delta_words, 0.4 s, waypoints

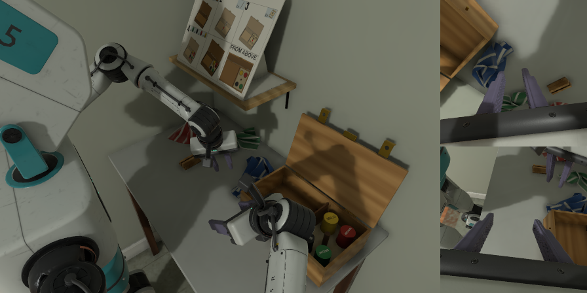R -11 594 442, -41 70 58, 82 0 58, 80. L -25 659 686, 14 93 34, -99 16 -1, 34. Base. Camera 818, -4 64 77, 100 5 0

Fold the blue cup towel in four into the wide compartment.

R right 0 tipaway 0 L right 43 down 55 away 8 tipaway 6 cw 17 tipleft 5
